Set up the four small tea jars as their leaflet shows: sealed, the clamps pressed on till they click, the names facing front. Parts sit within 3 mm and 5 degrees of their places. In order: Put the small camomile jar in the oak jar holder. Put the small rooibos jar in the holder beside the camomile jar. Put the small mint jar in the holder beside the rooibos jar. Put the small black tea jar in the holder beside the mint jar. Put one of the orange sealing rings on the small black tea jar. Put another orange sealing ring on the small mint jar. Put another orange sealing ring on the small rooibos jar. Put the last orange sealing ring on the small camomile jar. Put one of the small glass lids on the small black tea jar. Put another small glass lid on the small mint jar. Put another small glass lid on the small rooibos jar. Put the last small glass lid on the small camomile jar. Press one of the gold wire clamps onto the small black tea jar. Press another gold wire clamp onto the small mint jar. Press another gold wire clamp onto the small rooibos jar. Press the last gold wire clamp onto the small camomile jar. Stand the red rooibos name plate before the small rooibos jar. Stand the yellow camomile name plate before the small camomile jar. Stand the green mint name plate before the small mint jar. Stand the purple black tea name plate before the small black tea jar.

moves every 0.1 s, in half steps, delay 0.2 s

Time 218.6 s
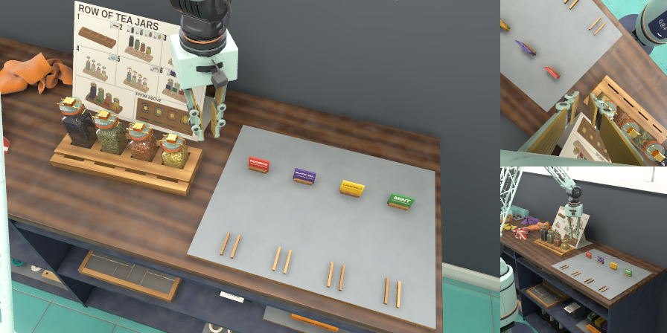C552 R489672411498600500411498454025e451508334

R579520495499428497500
R579524495501432498500
R581536496502438497500
R571544497500454496500
R546544496500476496500
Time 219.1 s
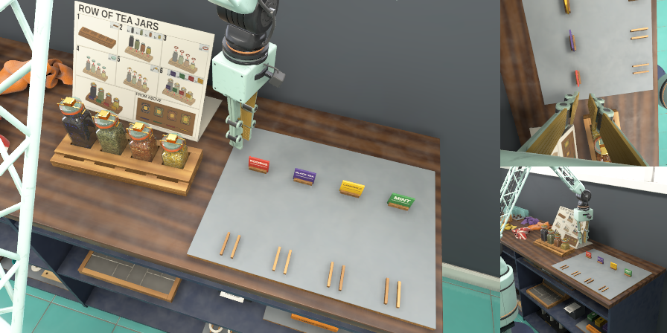C552 R509677410498600500456499410025e464514338

R523540500
R507532500
R500520500
hold
R498502499
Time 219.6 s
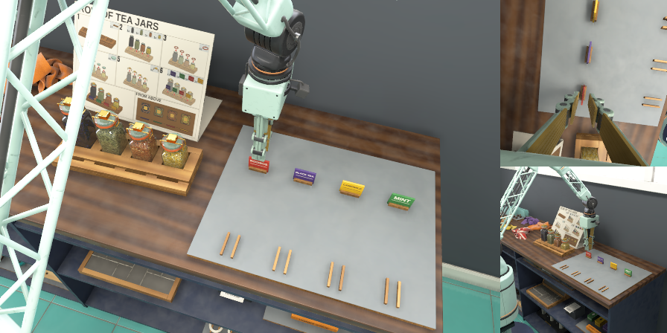C552 R518687410499600500471500404025e470519343

hold
hold
hold
R499508502
R500518504
R500532504
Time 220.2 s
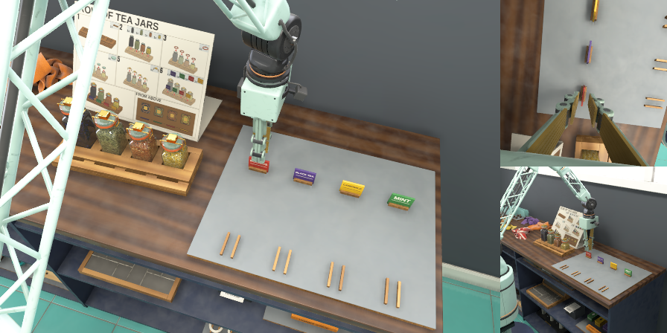C552 R518688410500600500471500404025e470519343

R499540502
R500536500
R500522500
R500510500
hold
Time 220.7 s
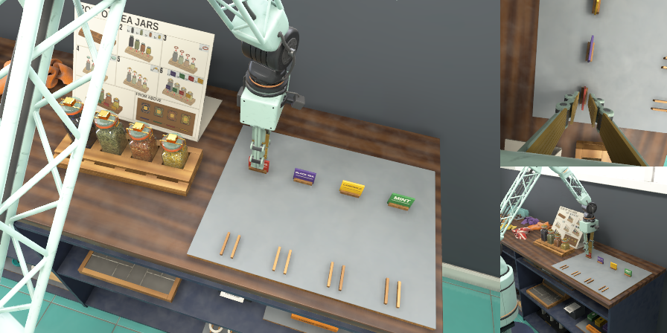C552 R518696410500600500471500404025e473522348

R500500500
R500498500500500500474
R500500500
hold
hold
